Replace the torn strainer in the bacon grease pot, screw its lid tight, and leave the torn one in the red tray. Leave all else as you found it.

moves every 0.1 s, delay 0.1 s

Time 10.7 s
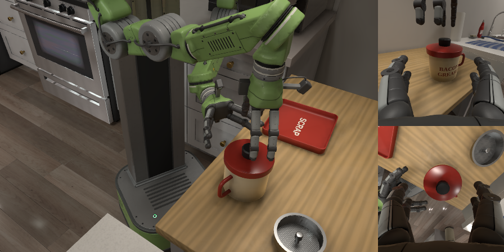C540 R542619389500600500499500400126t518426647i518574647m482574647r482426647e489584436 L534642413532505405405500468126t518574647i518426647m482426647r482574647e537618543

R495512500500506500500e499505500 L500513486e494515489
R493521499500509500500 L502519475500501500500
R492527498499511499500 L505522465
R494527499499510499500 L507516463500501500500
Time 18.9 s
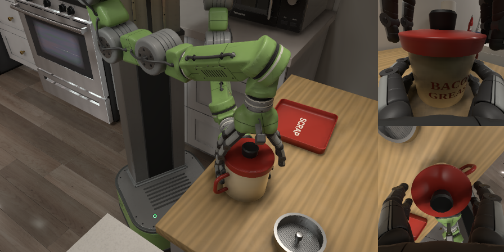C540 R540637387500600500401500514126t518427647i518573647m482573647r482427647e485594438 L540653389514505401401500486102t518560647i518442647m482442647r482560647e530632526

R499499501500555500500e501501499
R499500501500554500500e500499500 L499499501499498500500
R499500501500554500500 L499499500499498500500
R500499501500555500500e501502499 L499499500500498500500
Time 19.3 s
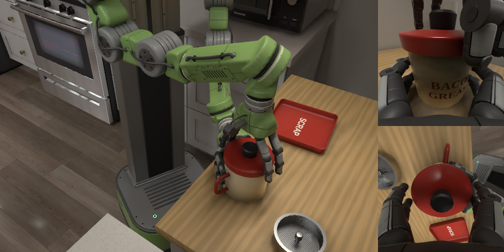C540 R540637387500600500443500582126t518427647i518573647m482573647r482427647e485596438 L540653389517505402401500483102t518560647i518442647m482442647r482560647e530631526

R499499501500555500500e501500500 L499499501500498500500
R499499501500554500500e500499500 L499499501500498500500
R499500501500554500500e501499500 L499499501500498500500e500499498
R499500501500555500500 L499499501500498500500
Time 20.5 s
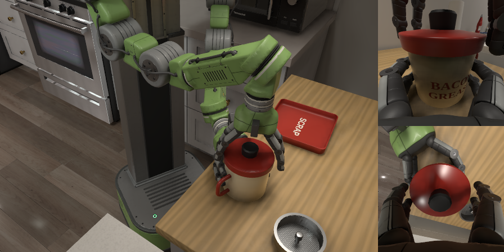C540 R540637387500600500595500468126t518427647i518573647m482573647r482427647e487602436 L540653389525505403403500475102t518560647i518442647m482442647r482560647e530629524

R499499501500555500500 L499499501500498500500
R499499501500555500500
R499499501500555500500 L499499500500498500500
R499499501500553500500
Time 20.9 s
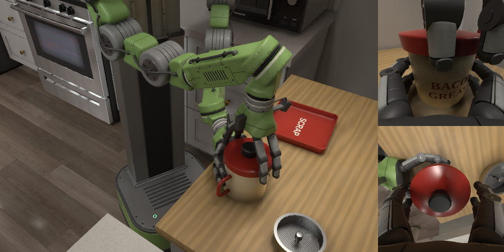C540 R540637387499600500540500408126t518427647i518573647m482573647r482427647e487602436 L540653389528505404404500472102t518560647i518442647m482442647r482560647e530628523

R499499501500545500500
R499500501499534500500 L500499501500499500500
R499500501499519500500
hold
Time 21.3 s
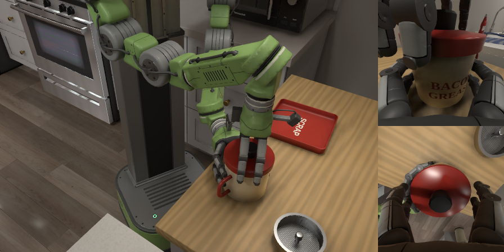C540 R540637387499600500479500402126t518427647i518573647m482573647r482427647e487602436 L540653389529505405404500471102t518560647i518442647m482442647r482560647e530628522

hold
R499499501500499499500t500502500i500497500m500498500r500503500
R499499501500498499500t500505500i500495500m500496500r500505500
R499499501500497500500m500496500 L499499500
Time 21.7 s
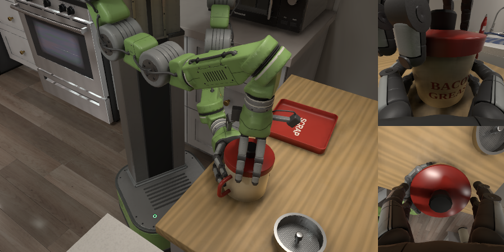C540 R540637387500600500479500402126t518428647i518571647m482572647r482429647e487602436 L540653389529505405404500470102t518560647i518442647m482442647r482560647e530628522

Rt500504500i500496500m500496500r500504500
R499499500500498500500t500503500i500496500m500496500r500504500
R499499500500497500500t500503500i500496500r500504500
R499499501i500496500m500497500r500504500
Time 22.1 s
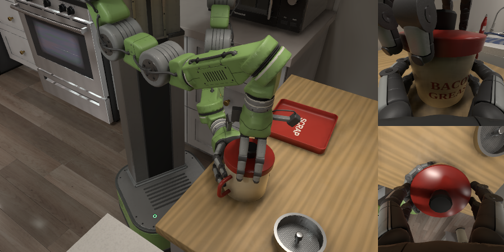C540 R540637387500600500483500402116t518434647i518565647m482566647r482435647e487602436 L540653389530505405404500470102t518560647i518442647m482442647r482560647e530628522

R499499501500497500500t500503500i500496500m500497500r500499500
R499499501500495500500i500496500
R499499501500490500500t500499500i500499500m500501500r500501500 L499499501499501500500
R499499501500479500500t500513502i500479502m500480502r500523502
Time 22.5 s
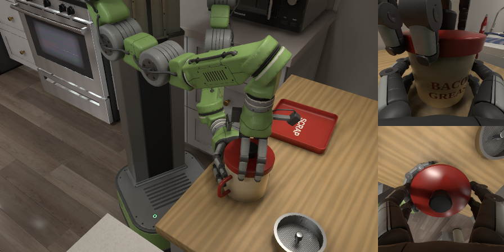C540 R540637387500600500489500401112t518436647i518563647m482564647r482434647e487602436 L540653389530505405404500470102t518560647i518441647m482441647r482560647e530628522

R499499501500468500500t500529502i500458500m500458500r500545500 L500499501500502500500
R499499501500457500500t500540499i500442493m500442494r500559493
R499498501500450500500i500442493 L500499501500502500500
R499499501500448500500 L500499501500502500500
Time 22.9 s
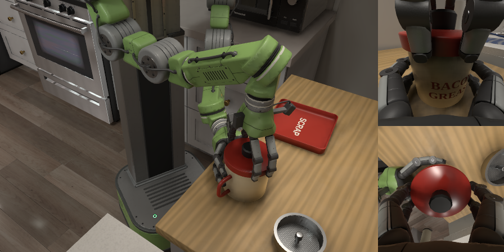C540 R540637387500600500542500409107t519438647i518561647m482561648r482438647e487600437 L540653389528505404404500472102t518560647i518442647m482442647r482560647e530628523

R499499500500447500500 L499499501500502500500
R498498500500447500500 L499499501500502500500
R498499500500447500500 L499499501500503500500
R499499500500447500500
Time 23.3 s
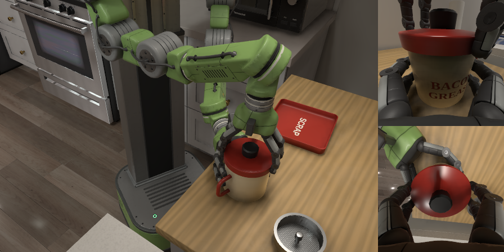C540 R540637387500600500594500466107t520439647i518561647m482561648r482438647e486596438 L540653389525505403403500475102t518560647i518442647m482442647r482560647e530629523

R499499500500447500500 L500499502500502500500
R499499500500447500500 L499499502500502500500
R499499500500447500500 L499499501499502500500
R499499500500447500500 L499500501499503500500
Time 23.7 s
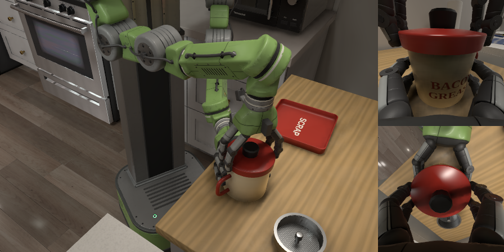C540 R540636388500600500589500545107t520439647i518561647m482561647r482438647e485592438 L540653389523505403403500477102t518560647i518441647m482441647r482559647e530629524

R500499500500447499500
R500499500500447499500 L499499501500502500500
R500499500500447500500e500499500 L499499501500502500500
R500499500500447500500 L499499501500503500500
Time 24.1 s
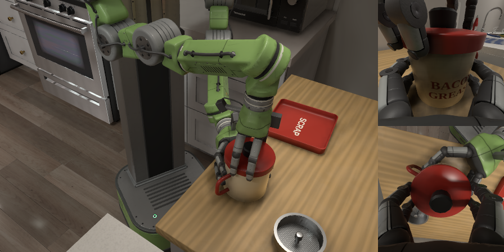C540 R540636387500600500530500595107t520439647i518561647m482562647r482438647e484588439 L540653389520505402402500480102t518559647i518441647m482441647r482559647e530630525

R500499500500447500500e501501499
R500499501500447499500i501442492m501443493r501558493 L499499501500502500500
R500499501500447499500i501442492m501443493r501557493e500500500 L499499501500502500500
R500499501500447500500i501442492m501443493r501558493e502503499 L499499501500503499500e500501501
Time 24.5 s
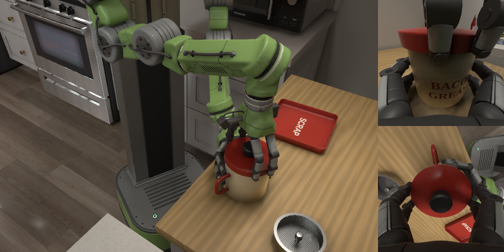C540 R540636387500600500452500588107t520439647i518561647m482562647r482438647e484588439 L540653389517505402401500483102t518559647i518441647m482441647r482559647e530631525

R500499501500447500500i501442492m501443493r501558493 Le500503500
R500499501500447500500i502442492m502443493r502558493e501499500 L499499501500502500500e500502500
R500499501500447500500i502442492m502443493r502558493 L499499501500502500500
R500498501500447500500i502442492m502443493r502558493e501500499 L499499501500502500500e500500500
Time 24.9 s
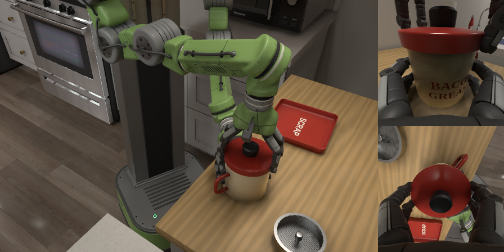C540 R540636387500600500404500527107t520439647i518561647m482562647r482438647e484588439 L540653389514505401401500486102t518559647i518441647m482441647r482559647e530632526

R500498501500447500500i502442492m502443493r502558493 L499499500499502500500
R500497501500447500500t498537499i502442492m502443494r502558493 L500499500500503500500
R499497501500447500500i502442492m502443494r502558493
R499496501500447500500i502442492m502443493r502558493 L500499501500502500500
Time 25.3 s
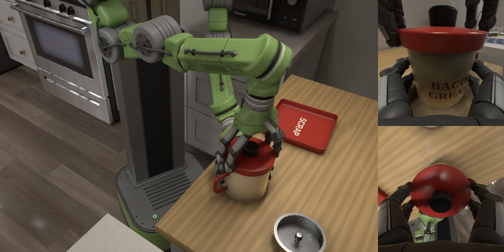C540 R540636387500600500414500449107t520439647i518561647m482562648r482438647e484586439 L540653389511505401401500489102t518560647i518442647m482442647r482560647e530633526

R499496502500449500500i502442492m502444493r502558493
R499496501500456500500i502442492m502444493r502558493 L499499501500501500500
R499496501500466500500i502442492m502443494r502558493 L499500501500501500500
R498497501500481500500t498537499i502442492m502443494r502558493
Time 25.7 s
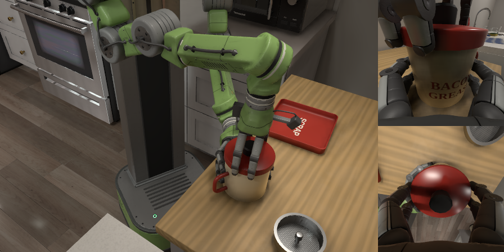C540 R540635387500600500467500405107t520439647i518561647m482562647r482438647e484582439 L540653389510505401400500490102t518560647i518441647m482441647r482560647e530634527

R499499501500493500500i502442492m503443493r502558493
Ri503442492m503443493r503558493
Ri503442492m503443493r503558493
R499498501i503442492m503443494r503558493 Lt500471500i500542497m500542497r500456497
R499492501i503442492m503443494r503558493e501503498 L499499501500499500500t500490501i500515501m500515501r500485501
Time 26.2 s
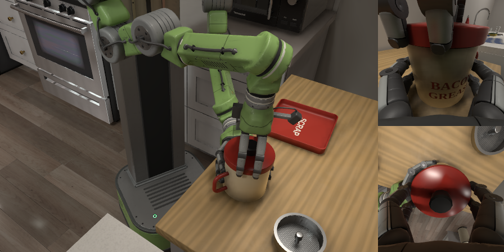C540 R540635387499600500479500402107t520439647i518561647m482562647r482438647e484582439 L540653389509505401400500491102t518560647i518442647m482442647r482560647e530635527

R497486500500501500500i503442492m503443494r503558493e501502497 Lt500501500i500499500m500499500r500501500
R490481495500504500500i503442492m503443493r503558493 L499499501500499500500t500501500i500499500m500499500r500501500
R481479490500507500500i503442492m503443493r503558493 Lt500501500i500499500m500499500r500501500
R470486483500511500500i503442492m503443494r503558493 L499499501500499500500t500502500i500499500m500499500r500501500
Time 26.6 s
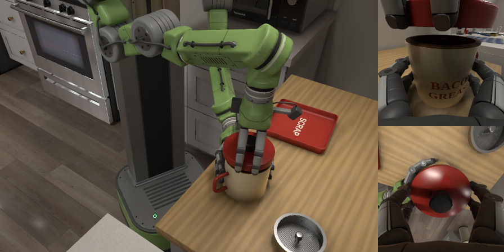C540 R538629386500600500475500403107t520439647i518561647m482562647r482438647e482581438 L540653389510505401401500490107t518562647i518439647m482439647r482562647e530633527

R462496478500514500500i503442492m503443494r503558493 Lt500506500i500495501m500495501r500505501
R459501475500516500500i503442492m503443494r503558493e483510490 L499499502t500508500i500490500m500490500r500510500
R459502475500517500500t497537499i503442492m503443494r503558493e483511489 L499499504t500505500i500493500m500493500r500507500
R459502476500518500500i503442492m503443494r503558493e483506489 L498499509i500498500m500498500r500501500
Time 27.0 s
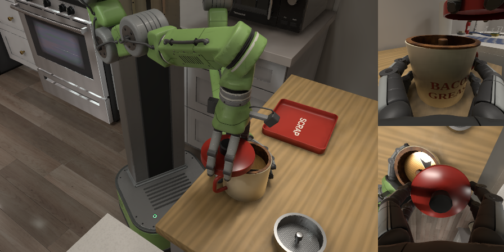C540 R524627377500600500457500410107t520439647i518561647m482562647r482438647e476582436 L540653389511505401401500489118t518568647i518433647m482433647r482568647e530633527

R459501476500518501500i503442492m503443494r503558493e484504489 L498497515i500501500m500501500r500498500
R462502478500516501500i503442492m503443494r503558493e486503489 L496494525500498500500t500499500e500499508
R466501481500513500500i503442492m504443494r503558493 L493491533500497500500
R474500486499509500500i503442492m504443494r503558493 L490487532502494500500
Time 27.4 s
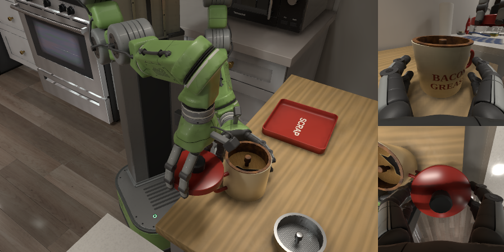C540 R506628366500600501435500424107t519439647i518561647m482562647r482438647e469585431 L539652395512505401401500488122t518570647i518431647m482431647r482569647e530631533

R483499491499506501500i504442492m504443494r504558493 L488482526503490501500
R492500496i504442492m504443494r504558493 L488483519504490501500
Ri504442492m504443494r504558493 L490487514504491501500e509484502
Ri504442492m504443494r504558493 L492490509503493501500e507497500
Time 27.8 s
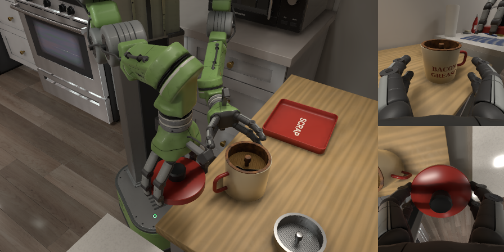C540 R498628362500600500428500431107t519439647i518561647m482562647r482438647e466585429 L535645407524510403403500476121t518569647i518431647m482431647r482569647e533618541

Ri504442492m504443494r504558493 L494494506502496500500
Ri504442492m504443494r504558493 L497497504
Ri504442492m504443494r504558493
Ri504442492m504443494r504558493
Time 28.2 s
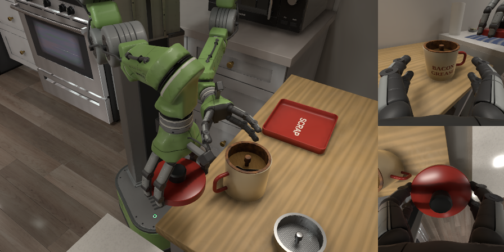C540 R498629362499600500428500431107t519439647i518561647m482562647r482438647e466585429 L533643410530514406405500469121t518569647i518431647m482431647r482569647e536617541

Ri504442492m504443494r504558493
Ri504442492m504443494r504558493
Ri504442492m504443494r504558493
R500498501i504442492m504443494r504558493
Ri504442492m504443494r504558493 L500499501
R500499501i504442492m504443494r504558493
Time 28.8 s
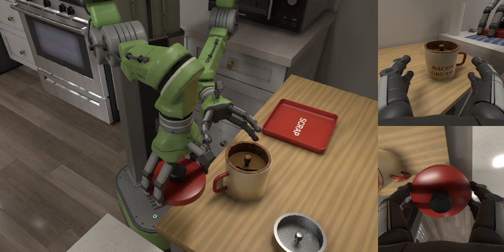C540 R498628362499600500428500431107t519439647i518561647m482562647r482438647e466585429 L533643410530514406405500469121t518569647i518431647m482431647r482569647e536617541

Ri504442492m504443494r504558493
R500499501i504442492m504443494r504558493
Ri504442492m504443494r504558493
Ri504442492m504443494r504558493 Lt500495500i500504500m500504500r500495500
Ri504442492m504443494r504558493 L499497501501500501500t500489500i500510500m500510500r500490500
Ri504442492m504443494r504558493 L500494502503500501500t500489500i500510500m500511500r500489500
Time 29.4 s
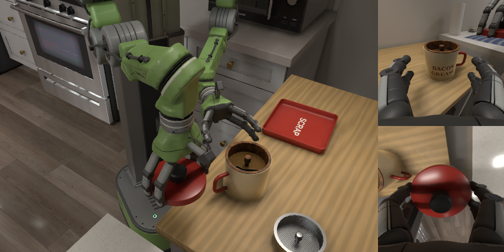C540 R498629362499600500428500431107t519439647i518561647m482562647r482438647e466585429 L533643410530514406405500469119t518568647i518432647m482432647r482568647e536617541

Ri504442492m504443494r504558493e500499499 L500492502505500501500t500492499i500510499m500510499r500489499e500505503
Ri504442492m504443494r504558493 L500490502507500502500t500495499i500510499m500510499r500489499
Ri504442492m504443494r504558493 L499487502508500503500t500496500i500510500m500511500r500489500
Ri504442492m504443494r504558493 L499484502509501503500t500494500i500512500m500512500r500487500
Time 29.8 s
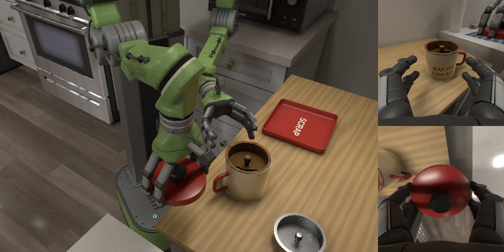C540 R498629362499600500428500431107t519439647i518561647m482562647r482438647e466585429 L533639410530523407405500469091t518555646i518447647m482447646r482552646e536618542

Ri504442492m504443494r504558493 L499483502509501503500t500493500i500512500m500512500r500487500
Ri504442492m504443494r504558493 L499481500509501502500t500492500i500511500m500512500r500488500
Ri504442492m504443494r504558493 L500479499510501502500t500492500i500512500m500512500r500488500
Ri504442492m504443494r504558493 L501479498510500503500t500491500i500512500m500512500r500488500e494496486
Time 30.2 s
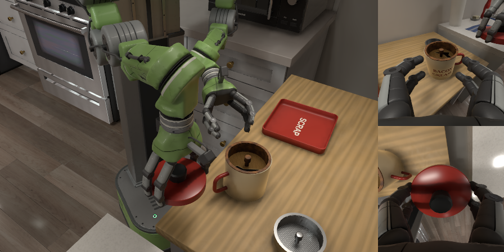C540 R498629362499600500428500431107t519439647i518561647m482562647r482438647e466585429 L533633411528535410404500471072t518548646i518459647m482460647r482539646e535617541

Ri504442492m504443494r504558493 L502480496509500503500t500491500i500512500m500512500r500488500e494497482
Ri504442492m505443494r504558493 L503481492509501502500t500489500i500512500m500512500r500489500e493498477
Ri504442492m505443494r504558493e500499499 L503483489509501502500t500488500i500505500m500505500r500495500e492500471
Ri504441492m505443494r505558493 L504486486509501503500t500488500i500505500m500505500r500496500e493499468
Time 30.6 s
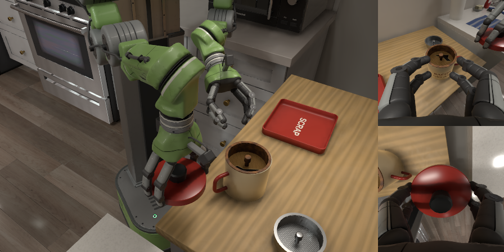C540 R498629362499600500428500431107t519439647i518561647m482562647r482438647e466585429 L534624408525550417404501472044t518535646i518474647m482475647r482524647e532616531

Ri505441492m505443494r505558493e500498499 L505489484509501503500t500489500i500504500m500503500e494498465
Ri505441492m505443494r505558493e500497499 L506492483509501503500t500494498i500514496m500513496r500487496e495497463
Ri505441492m505443494r505558493e500497499 L507496482509500503500t500499500i500502500m500502500r500499500e497497462
Ri505441492m505444494r505558493 L507498482509500502500t500499500i500503500m500502500r500498500
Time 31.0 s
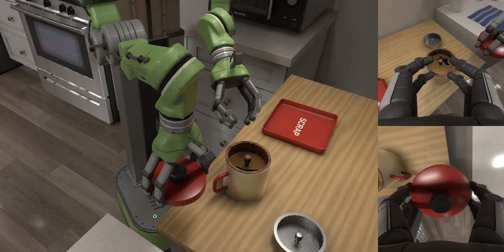C540 R498629361499600500428500431107t519439647i518561647m482562647r482438647e466584429 L536621400521562424404500473023t518523645i518483645m482483645r482517645e529615515

Ri505441492m505444494r505558493 L506500482509501502500t500488497i500514495m500514495r500486495
Ri505441492m505443494r505558493 L506500483509501503500t500500501i500497501m500497501r500503501
Ri505441492m505443494r505558493 L506501484509501503500t500501501
Ri505441492m505444494r505558493 L505501486509501503500
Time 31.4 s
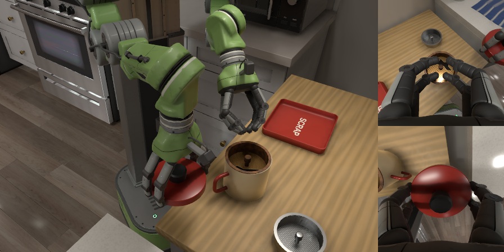C540 R498629361499600500428500431107t519439647i518561647m482562647r482438647e466584429 L538621393518572433403501474010t518516644i518490644m482489644r482511643e529611505

Ri505441492m505444494r505558493 L504501488509501503500i500495501
Ri505441492m505444494r505558493 L504501490508500502500
Ri505441492m505443494r505558493 L503500492507500502500
Ri505441492m505443494r505558493 L502500494506501502500
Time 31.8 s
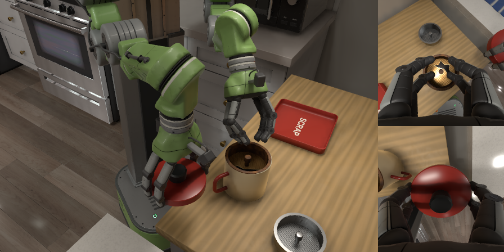C540 R498629361499600500428500431107t519439647i518561647m482562647r482438647e466584429 L540623387515581443403500475025t518521646i518479647m482480647r482521647e530605493

Ri505441492m505444494r505558493 L502500497504500501500
Ri505441492m505444494r505558493 L501499499502500501500
Ri505441492m505444494r505558493
Ri505441492m505444494r505558493
